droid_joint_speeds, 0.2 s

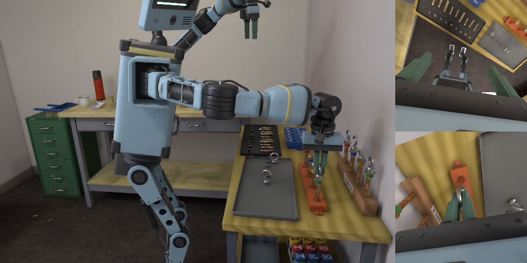R joints 96 61 -90 65 89 -83 113, 515 -538 132, 0 -1 -100, -94 33 0, 7. L joints 143 4 -93 55 124 -112 57, 453 26 536, 1 0 -100, 0 -100 0, 110. Torso joints 497. Base. Camera 71 -1334 558, 8 95 -31, 99 -10 -6

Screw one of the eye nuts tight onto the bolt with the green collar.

[0.00, -0.03, 0.00, -0.05, 0.01, -0.02, -0.01, 1.00, 0.00, 0.00, 0.00, -0.01, 0.00, 0.00, 0.00, 0.00, 0.000, 0.000, 0.000, 0.00]
